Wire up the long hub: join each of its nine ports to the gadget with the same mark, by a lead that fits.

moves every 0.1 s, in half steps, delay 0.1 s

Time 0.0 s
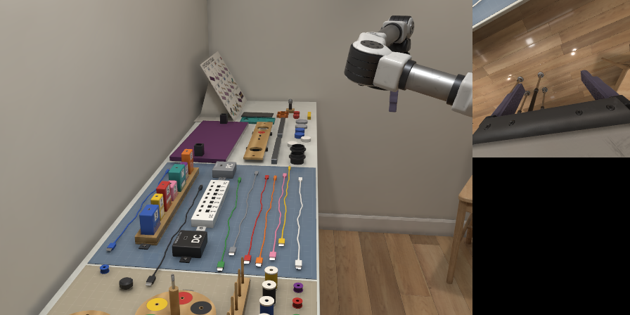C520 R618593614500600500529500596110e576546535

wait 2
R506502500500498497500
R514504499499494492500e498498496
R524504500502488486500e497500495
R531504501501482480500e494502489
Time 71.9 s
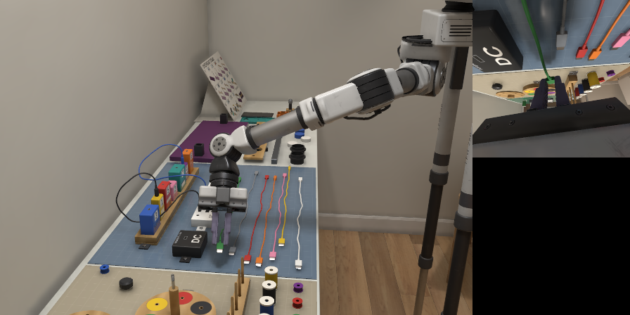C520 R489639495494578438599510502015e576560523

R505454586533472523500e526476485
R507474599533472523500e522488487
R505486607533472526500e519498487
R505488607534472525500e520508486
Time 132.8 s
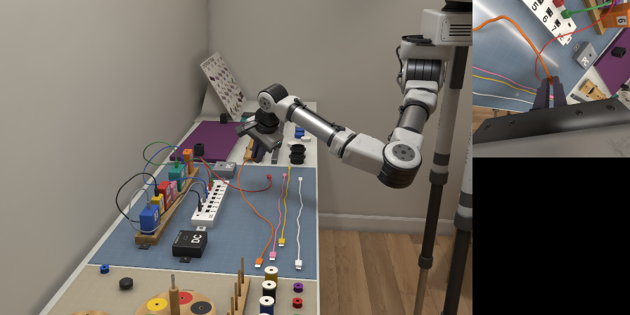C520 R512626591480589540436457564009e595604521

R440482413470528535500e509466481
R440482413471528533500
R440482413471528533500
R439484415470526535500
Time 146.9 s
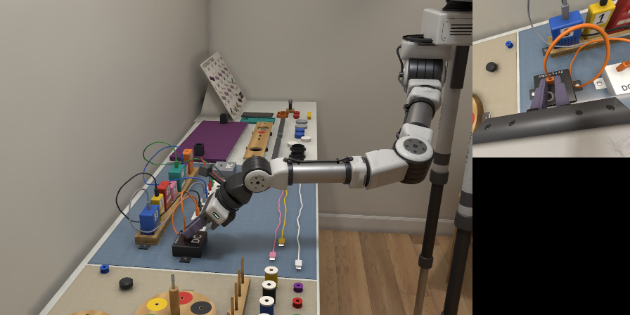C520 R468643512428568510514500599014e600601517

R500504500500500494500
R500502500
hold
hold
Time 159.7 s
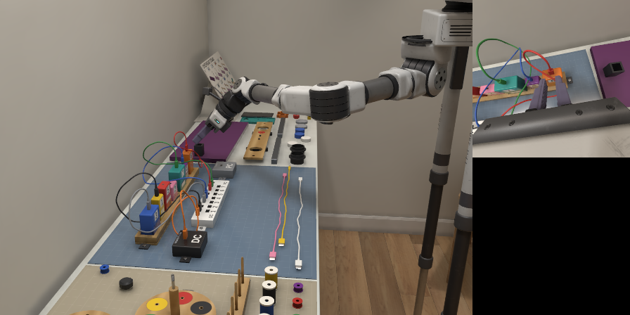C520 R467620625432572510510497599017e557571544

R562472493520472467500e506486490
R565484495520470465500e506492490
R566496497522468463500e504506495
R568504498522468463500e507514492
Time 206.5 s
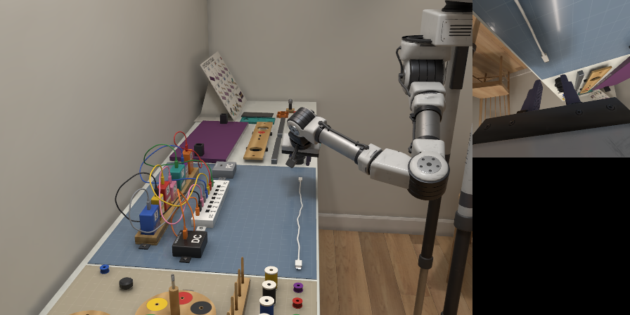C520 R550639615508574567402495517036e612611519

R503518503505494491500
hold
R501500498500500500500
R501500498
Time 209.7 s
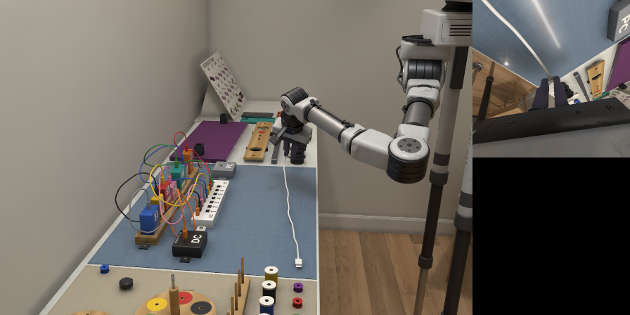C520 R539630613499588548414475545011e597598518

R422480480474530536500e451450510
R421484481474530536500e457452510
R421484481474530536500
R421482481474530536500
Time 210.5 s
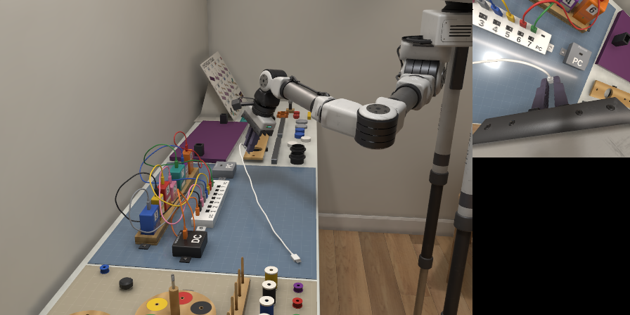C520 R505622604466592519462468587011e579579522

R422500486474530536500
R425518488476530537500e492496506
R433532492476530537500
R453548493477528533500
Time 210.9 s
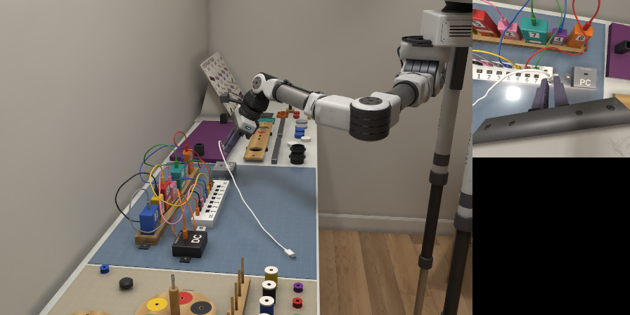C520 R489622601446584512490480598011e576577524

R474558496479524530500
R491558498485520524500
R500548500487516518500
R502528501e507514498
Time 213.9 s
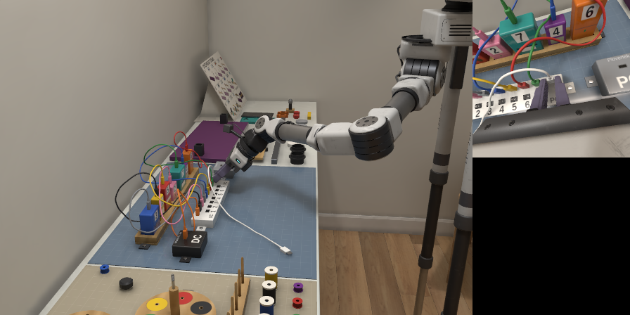C520 R482645600430571511515500599021e579589525

hold
hold
hold
R513486501
R527472497
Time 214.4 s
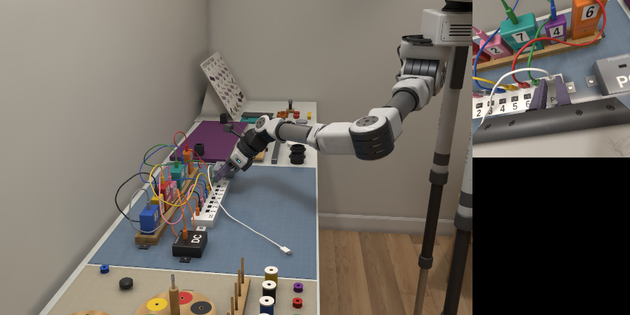C520 R482644600430571510515500599017e579589525

R538460490498502496500
R544454483494506489500e515446476
R553446472486510480500e512408474
R561442455480514472503
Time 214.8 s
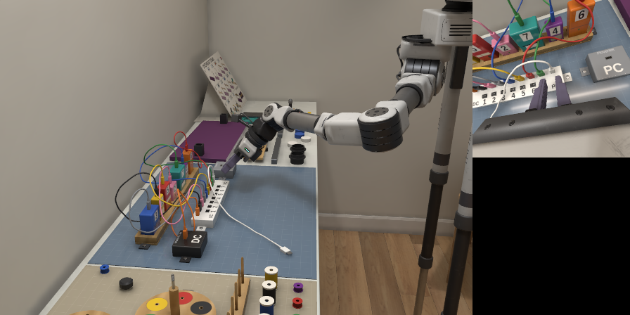C520 R492634597436577509519503598017e583577519

R558458434476518463500
R549482413476520461506
R540500399474520459500
R537506394473520461503e521444494
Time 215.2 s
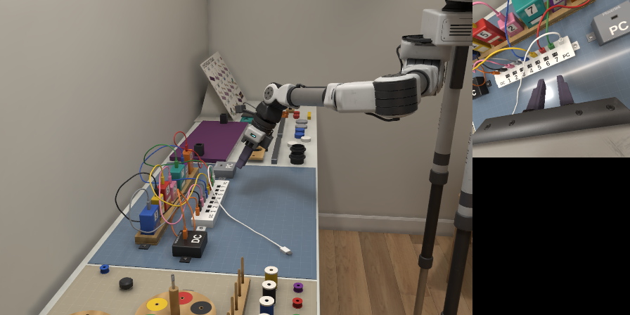C520 R502628582457590503532512594023e587562516

R536510391473520461500e514452499
R535510390474520459503e510462501
R535508390474518459500e500470506
R535506390473518461503e496474507
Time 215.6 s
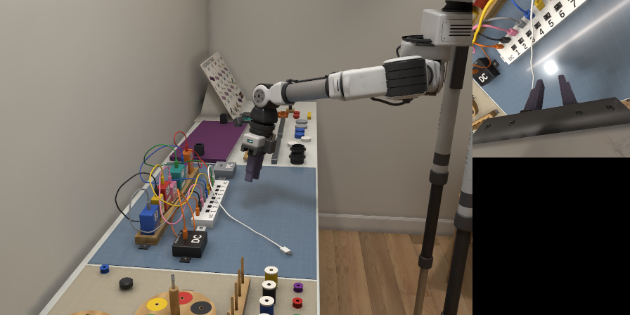C520 R510630559484598490550517585029e591552515

R535506390473520461500e492478509
R535506390473520461503e488482511
R534504391473520461500e488486511
R532504390472520462503e485490511
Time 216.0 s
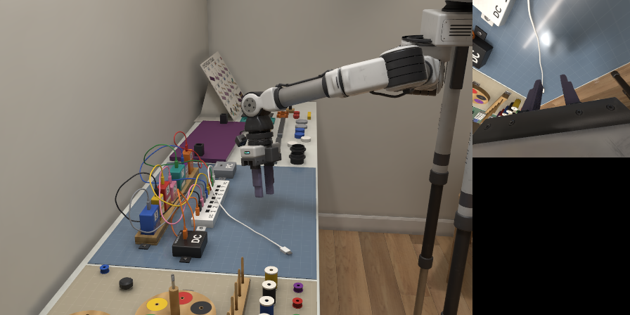C520 R518631536510595472566515574035e590547517

R532506393473520464500e482494511
R531508397475520462500e478498513
R524520418475518465500
R517534441478516470500
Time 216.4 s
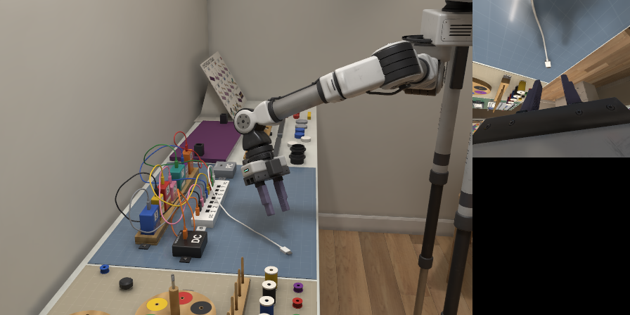C520 R525633514530583452579506561038e587546519

R510544467483512477500
R507544482488510484500
R502528494492506491500
hold
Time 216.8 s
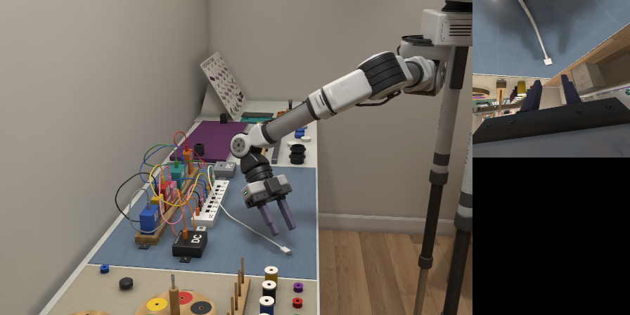C520 R527642507538571441585500553038e580552522

hold
R500500500
R500502500500500500484
R500512500
R500524500
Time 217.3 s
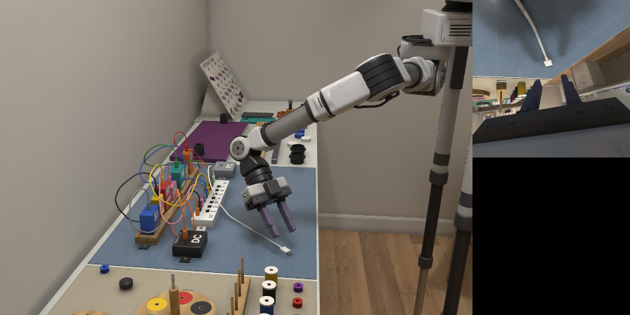C520 R527642507538571440585500553038e579553522

R501530498
R503530500e496514502
R501528498500498503500e496512502
R500524500
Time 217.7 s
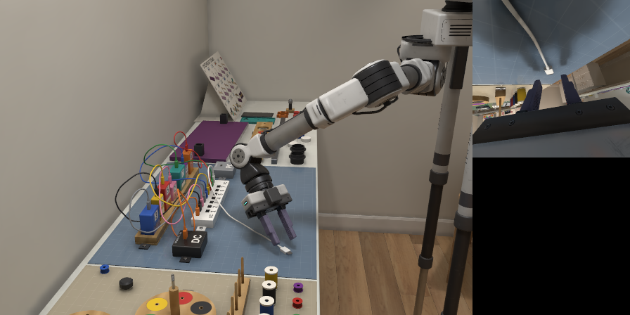C520 R528648507538571440585499553038e578556522

R501520498
R500518500
R500516500
R500514500
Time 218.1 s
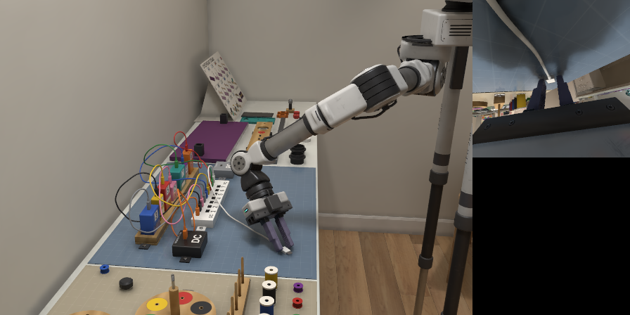C520 R528652507538571441584500554022e577559523

R500516500500500500478
hold
hold
hold
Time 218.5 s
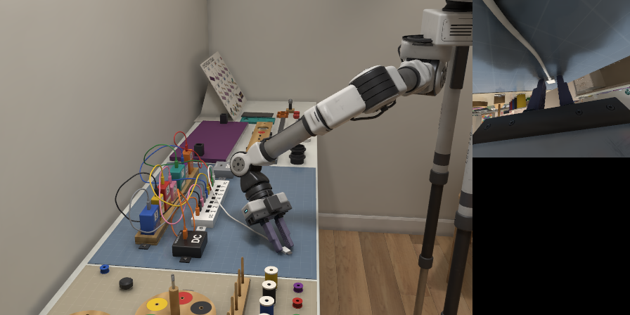C520 R528652507538570440584500554022e577560523

hold
hold
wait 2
R497494503506500505500
R495468509509496511500
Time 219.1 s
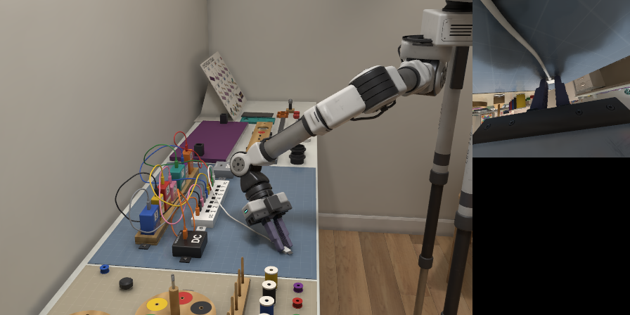C520 R528652507539570440584500554014e577560523

R494428516511492518500e536440483
R494406529513490522500
R486410559519486527500
R476430588523484531500
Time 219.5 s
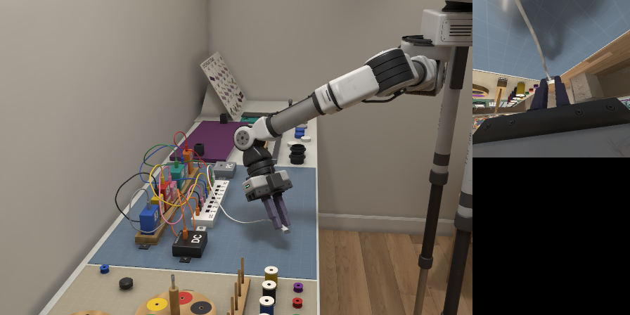C520 R526637512531580449580507559014e583550520

R469456611522484532500e515476498
R467478623522484532500e500490503
R465490631522484532500e492504503
R465490631524484534500e489510504
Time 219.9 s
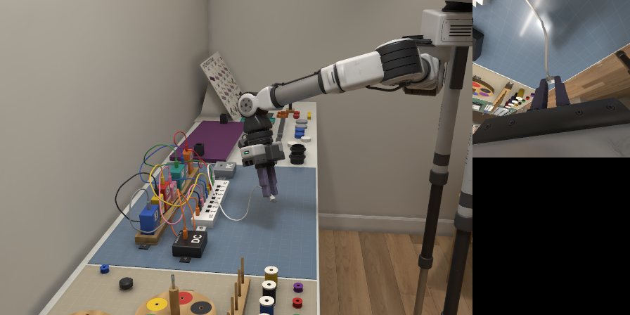C520 R519629536514593466570515570014e588544519

R464490630524484534500e488510505
R465488629525484532500e483512507
R464486630525484532500e478514510
R464486630524484534500e471516515
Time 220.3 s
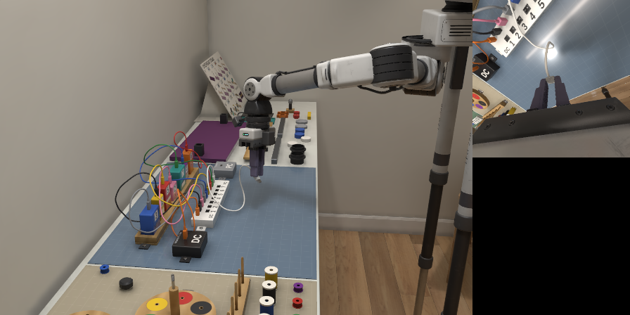C520 R512626564494598482557518581014e585546520

R464486627522484532500e467516519
R464484627522484532500e463514524
R464484627524484534500e458518530
R464484627524484534500e453520536
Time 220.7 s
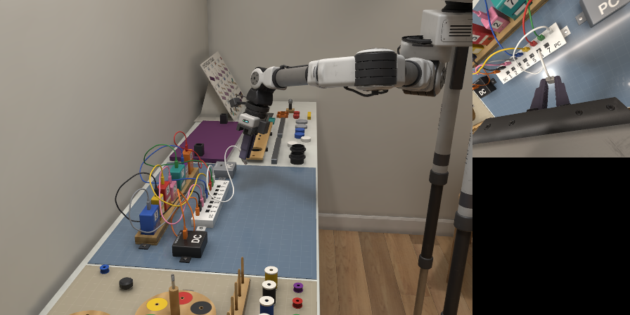C520 R503623591471596496542516589014e578549524

R459488626522484535500
R456494624522484535500
R452506620522484532500e439548558
R451520608521484531500e443556559
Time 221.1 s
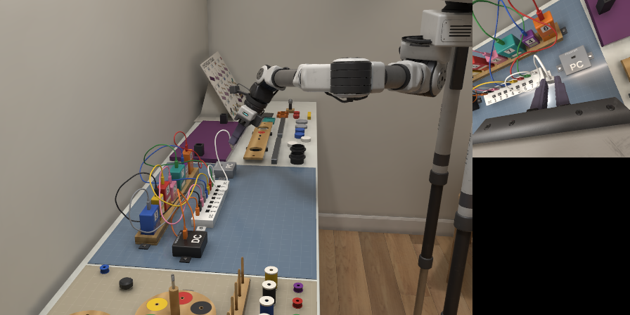C520 R494621618448585506527510596014e566555533

R460540579519486530500e459564547
R475556547516488524500
R487558521511492518500
R496554505508494512500e503554500
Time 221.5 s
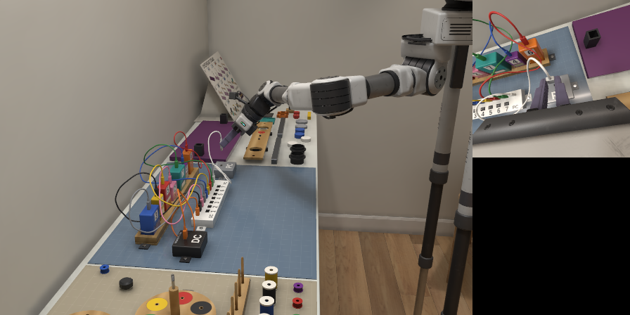C520 R487629633432573510517502599014e557567543

R500532497e505528494
R500512497e501508498
R498500499500500500500e500498500
hold
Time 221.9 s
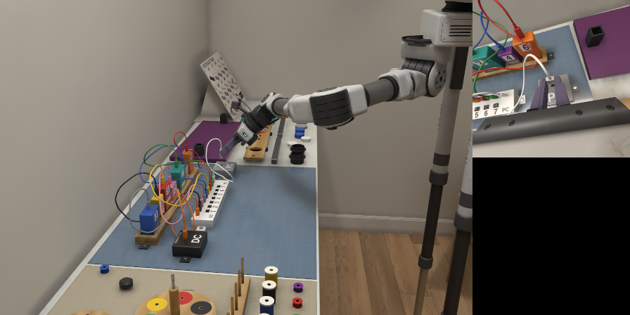C520 R487635633429570511515500599014e557575544

R501502498
R501512498
R498522499
R498526499501500498500
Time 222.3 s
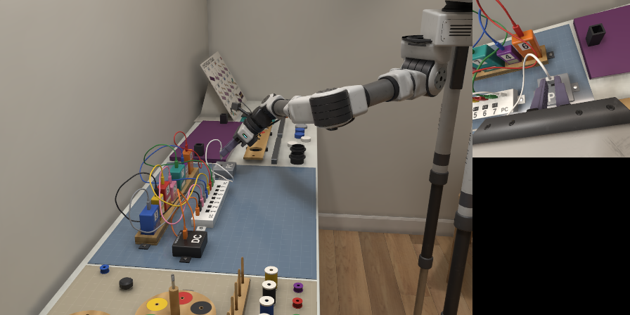C520 R487637633429570511515500599014e557575544

R498524499
R498520499
R500518500
R500518500e499508504
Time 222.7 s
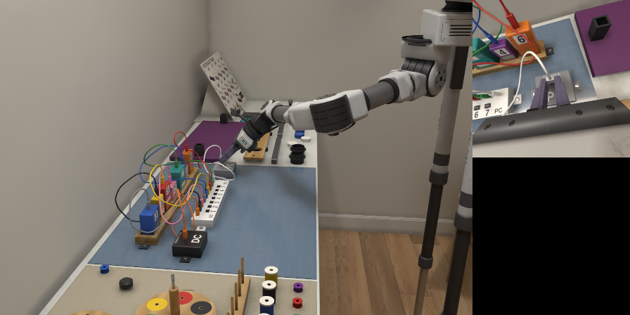C520 R486641633430570511515499599014e558579544

R500524500e498506506
R498530499500500497500
R498534499
R498530499
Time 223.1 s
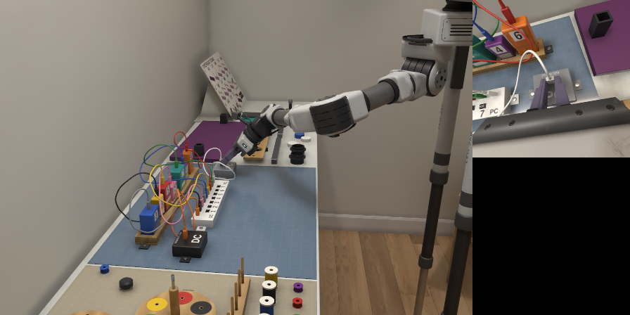C520 R486644633429569512515499599014e558580544

R498528499
R500516500
R500506500500498494500
R500502500
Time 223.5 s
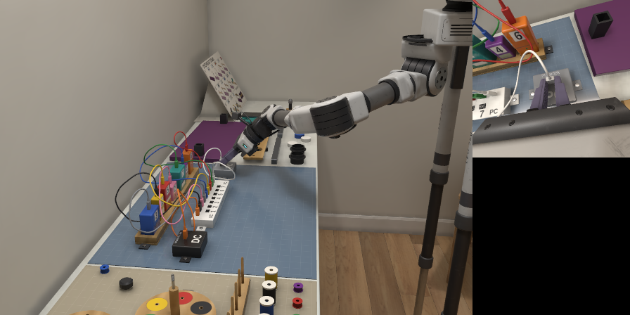C520 R486644633428569512515499599014e558581544

R500502500500500497500
hold
hold
R501502498500500500510
R501502498500500500506
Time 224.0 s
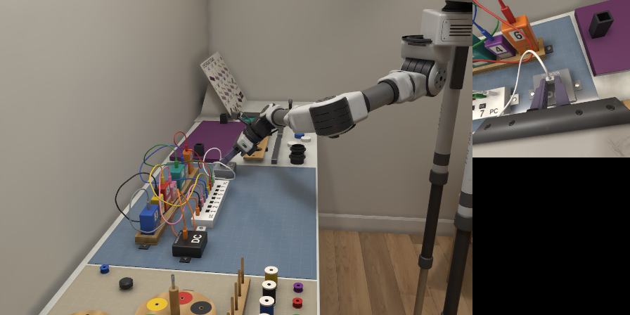C520 R486644633429570512515499599014e558580544

hold
hold
hold
hold
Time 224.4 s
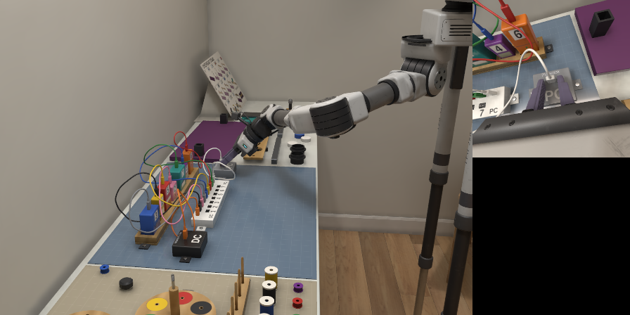C520 R486644633429570512515499599020e558581544

hold
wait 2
R511488499
R522476496500500500503e504480490
R531468495
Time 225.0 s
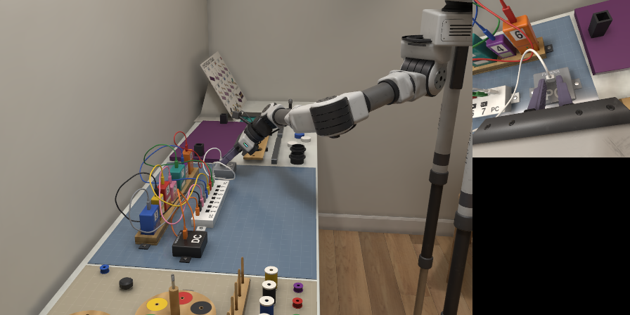C520 R488642633429570512515499599020e558580544

R534466495500500500511
R535462493
R535456493500500500511
R534452495e509470484
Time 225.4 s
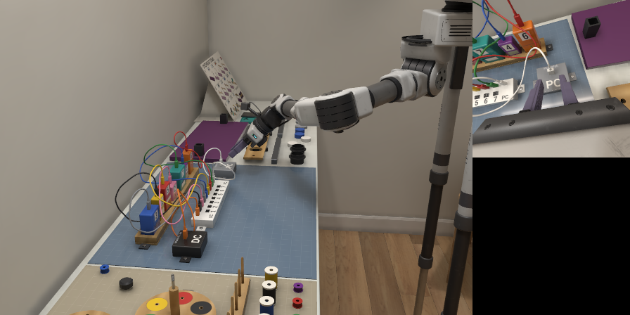C520 R495634631429569512515499599038e560576540

R534454495498500499508e507466485
R532458496e506470490
R528464495e508478488
R518478497e504486495
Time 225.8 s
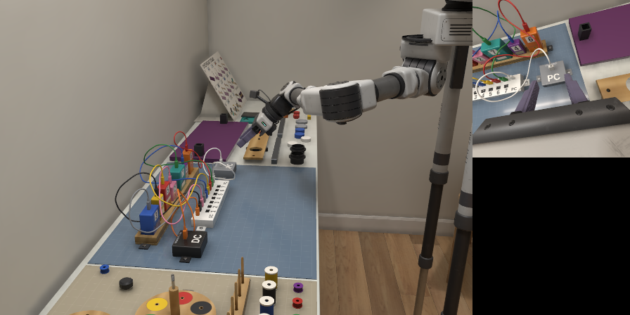C520 R502625631429570511515499599050e562569537

hold
hold
hold
hold
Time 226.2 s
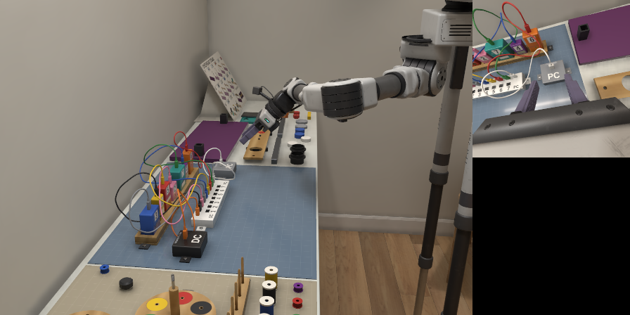C520 R504623630429570511515499599050e562568536

hold
hold
hold
hold
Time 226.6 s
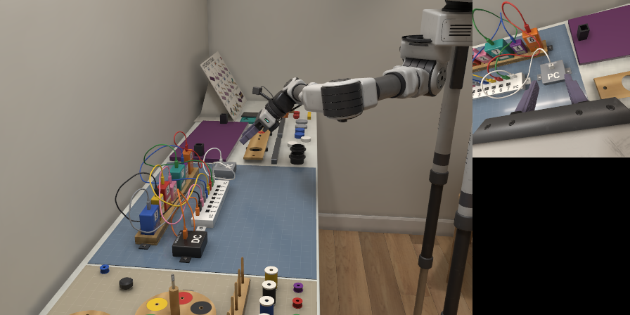C520 R504623630429570511515499599050e562568536

hold
hold
hold
hold
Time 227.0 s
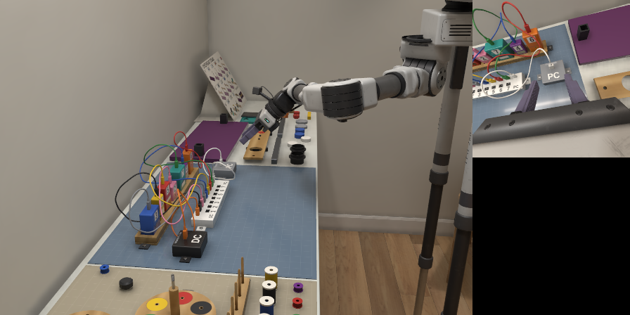C520 R504623630429570511515499599050e562568536

done
